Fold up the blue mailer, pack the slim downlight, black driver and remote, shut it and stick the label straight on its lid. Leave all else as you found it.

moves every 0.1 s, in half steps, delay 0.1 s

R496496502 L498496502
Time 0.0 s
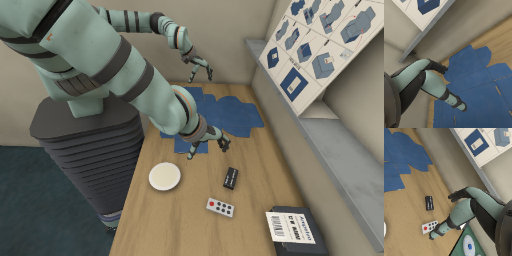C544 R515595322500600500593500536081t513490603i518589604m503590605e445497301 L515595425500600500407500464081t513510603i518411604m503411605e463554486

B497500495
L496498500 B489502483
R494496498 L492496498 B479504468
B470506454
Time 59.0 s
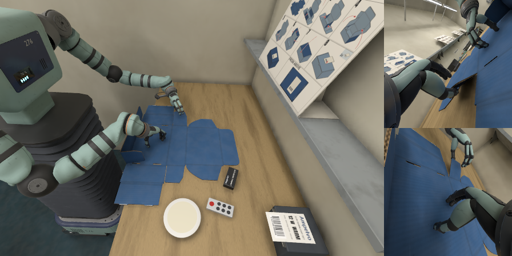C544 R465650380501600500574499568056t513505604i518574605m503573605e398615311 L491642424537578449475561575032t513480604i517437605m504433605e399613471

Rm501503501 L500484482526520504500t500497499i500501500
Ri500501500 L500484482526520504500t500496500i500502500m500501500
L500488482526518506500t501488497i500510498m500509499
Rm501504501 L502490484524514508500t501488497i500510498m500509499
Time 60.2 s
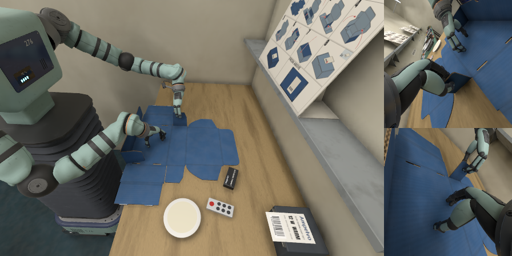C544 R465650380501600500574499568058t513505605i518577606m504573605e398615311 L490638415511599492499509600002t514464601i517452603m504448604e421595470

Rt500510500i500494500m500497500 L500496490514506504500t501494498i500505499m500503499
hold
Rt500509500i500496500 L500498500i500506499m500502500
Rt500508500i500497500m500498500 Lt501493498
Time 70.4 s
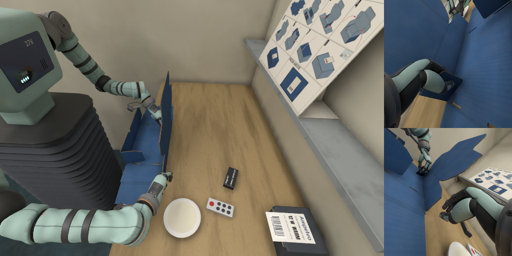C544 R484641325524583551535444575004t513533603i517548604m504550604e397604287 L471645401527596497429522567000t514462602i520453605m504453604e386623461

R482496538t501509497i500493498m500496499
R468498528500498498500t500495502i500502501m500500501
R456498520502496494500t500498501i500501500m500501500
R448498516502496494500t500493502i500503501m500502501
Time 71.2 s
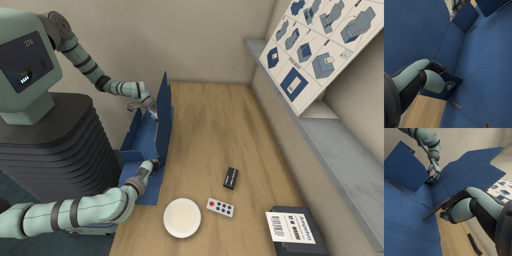C544 R470641339527581552530442576005t513531604i517548605m504549605e383612286 L471646401527596498429522567000t515463602i522453605m504453604e386623461

R480498552504496494500
R488498554502494492500i500502500 Lt503481490
R500498554502494492500
R512498552504496492500i500500499m500502501
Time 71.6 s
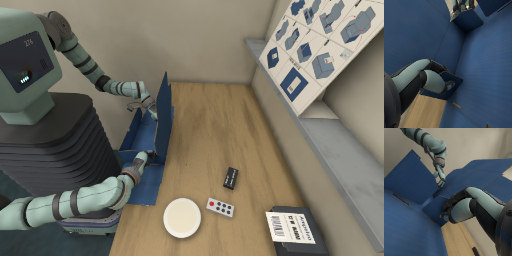C544 R465641350530578555523439575007t513529605i518550606m504548605e380615290 L471646401527596497429522567000t515463602i522453605m504453604e386623461

R522498546502496494500i500499499 Li495517491
R528498540502496494500
R530498530502496494500m500502501 L498506500
R526498520502498496500
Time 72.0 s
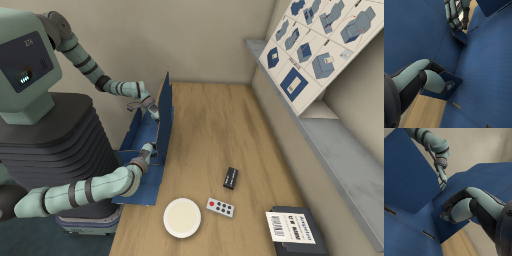C544 R470641360532575558517436575007t513529605i518550605m504548605e385617297 L471645401527596497429522567000t514462602i517453605m504452605e386623461

R514498512
Rm499502501
hold
hold
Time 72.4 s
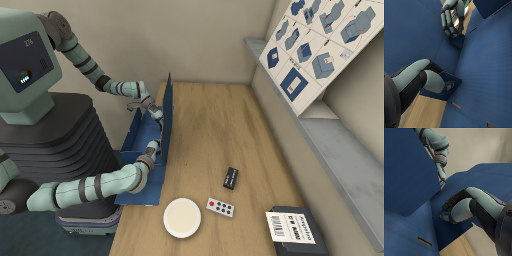C544 R474641363532574559515435574007t513529605i518549605m504549605e389616300 L471645401527596497429522567000t513462602i515453604m503452605e386623461

hold
Rm500502500
hold
Rm500501500
Rm500501500
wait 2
R498496498 L498506502
R482496488498502502500 L498500502
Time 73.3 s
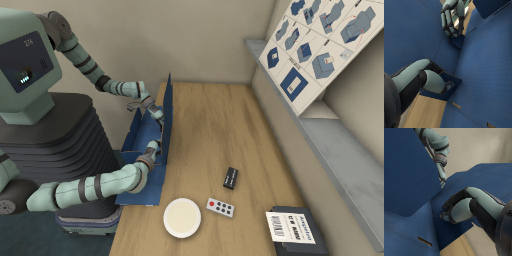C544 R474641362532574559516435574008t513529605i518549605m503550605e389617300 L471645401527596497429522567000t513462602i515453604m503452605e386623461

R468498474496502504500 L498494502
R466498462498504506500 L498494502
R470496456498504508500t500497500i500502500m500502500e472490460 L498498500m500509495
R480496450498504508500
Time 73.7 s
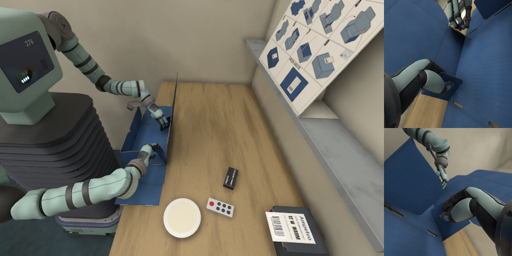C544 R468641356531577556520437575008t513529605i518549605m503550605e383617295 L471644402526596497429521567000t513462602i515453604m503452605e386622461

R490498446498504508500t500498500m500501500
R492496450500504506500
R490494454502504504500t500498500i500503500m500502500
R488494458502502504500
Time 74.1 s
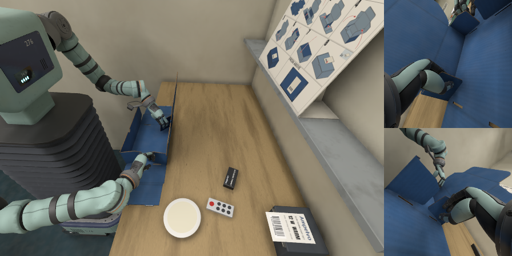C544 R465641344529579555526439575012t513527605i518551605m503552605e379614287 L471644401526597497429521567000t512462602i515453604m502452605e386622461

R484494460502502504500t500498500
R484496462504504504500t500496500i500504500m500503500
R484496462504502502500t500497500i500502500
R482494462504502502500t500495500i500505500m500505500
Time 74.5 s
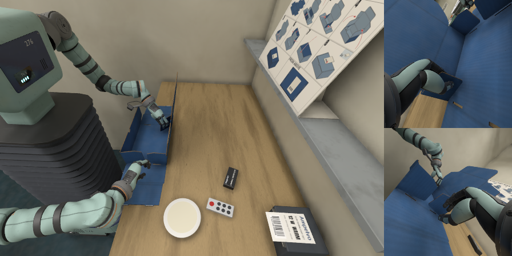C544 R462640335528578556529438572019t512524605i518555605m503555605e375612283 L471644401526597497429521567000t512462602i515453604m502452605e386622461

R482494462504504504500t500498500i500502500m500502500
R484494462504504502500t500494500i500506500m500506500
R482496462504502502500t500498500i500502500m500502500 Lt506483491m502509495
R478498462502504502500t500493500i500506500m500506500
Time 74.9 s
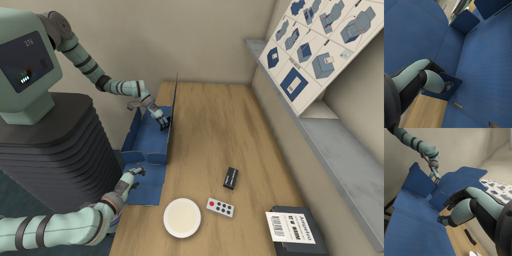C544 R458640326528577558532436570028t512519605i518560605m503560605e370611280 L471644401526597497429521567000t512462602i515453604m502452605e386622461

R474500462502506500500t500498500i500501500m500502500 L498502500
R472500462502506498500t500493500i500506500m500506500
R472502462502506500500t500498500i500501500m500501500 L498504500
R472502462502506500500t500493500i500507500m500506500
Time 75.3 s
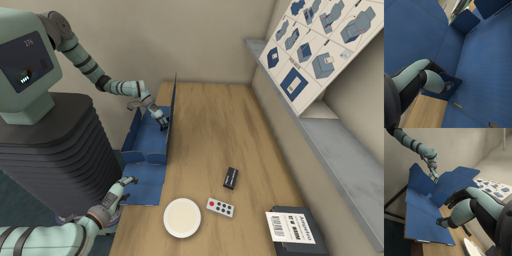C544 R453640317530576558535435567038t512514605i518564605m503565605e364610277 L471645401526596497429521567000t513462602i515453604m504452605e386622461

R470502462500506498500t501499500i500502500m500502500 L498506500
R470502462500506498500t501494500i500507500m500507500
R472502462502506500500t500498500i500501500m500502500 L498506502
R472502462502508500500t500493500i500506500m500506500 L498506502
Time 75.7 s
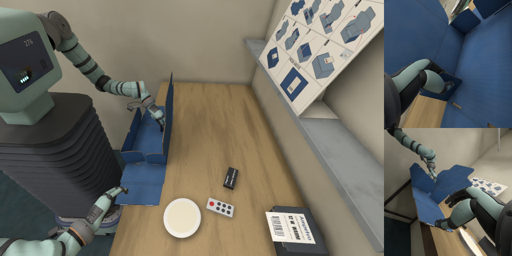C544 R447641308534575557538434565047t513510605i518570605m503570605e356609276 L471645401526596497429521567000t513462602i515453604m504452605e386622461

R474504464502508500500t500498500i500501500m500502500 L498506502
R476510470502506500500t500493500i500507500m500507500 L498506502
R480518476502504498500t500497500i500503500m500503500
R484524482500504498500t500492500i500508500m500507500
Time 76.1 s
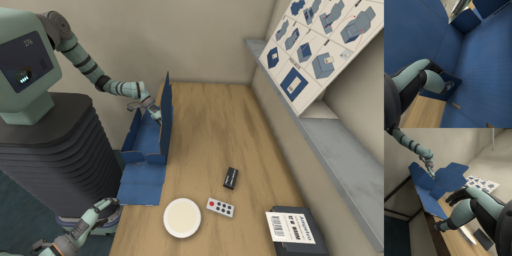C544 R441643300537574556541433561058t513504605i518575605m503575606e350608275 L471646401526596497429521567000t513462602i515453604m504452604e386622461

R486526486500504498500t500497500i500503500m500503500
R486528486502504498500t500492500i499507500m500508500
R486530486t500496500i499503500m500504500e500516518
R486530488500502500500t500492499i500505500m500508500e502516520
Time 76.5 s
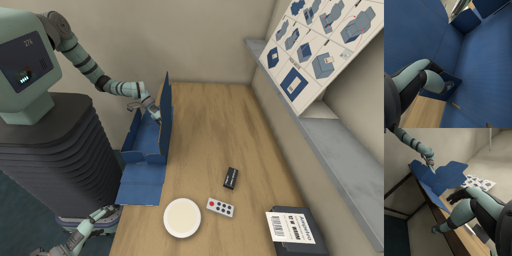C544 R438650296540572556542431559072t512497605i518582605m503582606e349610278 L471646401526596497429521567000t513462602i515453604m504452604e386622461

R486526488502504500500t500494498i500506499m500507499e502514518
R492514494i500506499e502508512 L500504504
Re500504504
Rt500499500
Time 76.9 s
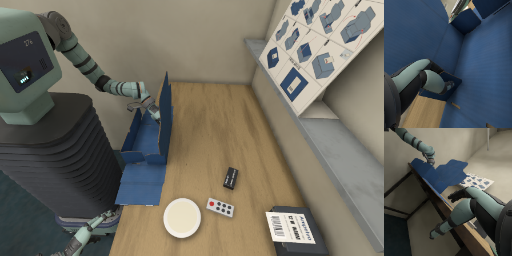C544 R436655294541572557543430557081t513490603i518589604m503589605e350613282 L471646401526596497429521567000t513462602i515453604m504452604e386623461

hold
hold
hold
R504460524496504502500t500501500m501498500
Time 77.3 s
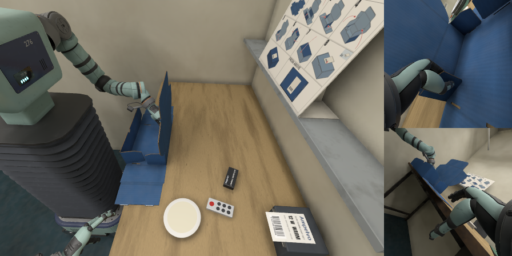C544 R436655294541572556543430558081t512489603i518589604m503589605e350613281 L471646401526596497429521567000t513462602i515453604m504452604e386623461

R510424546494506502500t500507502i500496501m501496501
R510414554496506502500t500502501i500498501 L498504504t504483492i501519491
R512414556496508504500t500505501i500494501m500494501
R514416558496508504500t500505500i500494500m500495500
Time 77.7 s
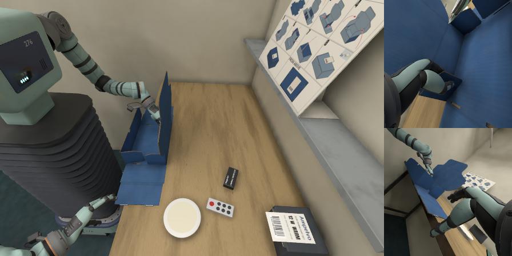C544 R438641303541575551547434558081t513493604i518586605m504586606e343611280 L471646401526596497429521567000t514462602i517453605m504453604e386623461

R516422560496510504500t500508500i500493500m500494500 Li498517492
R518432568494512504500t500509500
R522438576494514506500t500507499i500495500m500496500
R524442580494516506500t500505499i500495500m500496500e532484478
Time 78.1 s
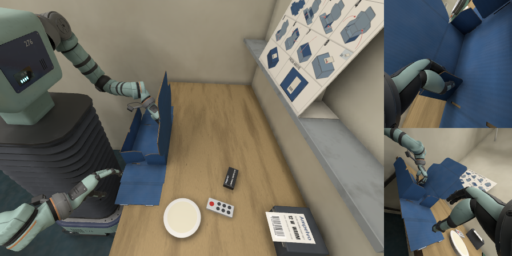C544 R443625317542579544555439557064t513503605i517579605m504579606e341607276 L471646401526596497429521567000t514463602i519453605m504453604e386623461

R524444584494516506500t500502500i500495500m500493500e544502494
R524442584496516504500t500504500i500495500m500495500e556530522
R526442582496518504500i500495500m500495500e566550548
R534450580494518506500i500495500m500495500e582552564
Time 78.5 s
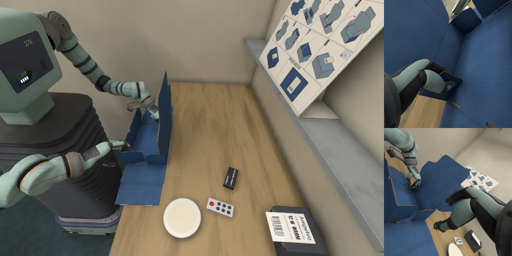C544 R448613335543583535565444552053t513507605i517572605m504573606e350608275 L471646401526596497429521567000t514463602i519453605m504453604e386623461

R540458580494516506500t500503500i500495500m500495500e596544572
R548466580496514506500t500503500i500495500m500495500e600534578
R554474578496512506500t500504500i500495500m500495500e600522580
R556478572496510506500t500504500m500495500e594508576
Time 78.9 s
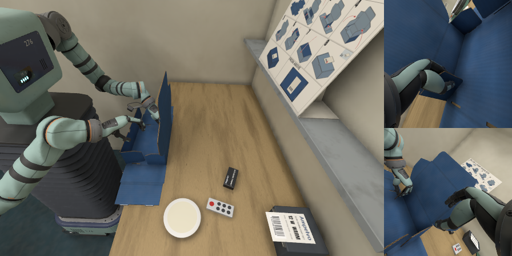C544 R458605352543586527573450546044t513510605i517566605m504567606e371618291 L471646401526596497429521567000t514463602i519453605m504453604e386623461

R556478562496508504500t500504500e584498568
R560478540498506502500i500497500
R562484516500502502500t501508499i500494499m500497499
R558492502t500501500i500499500m500500499
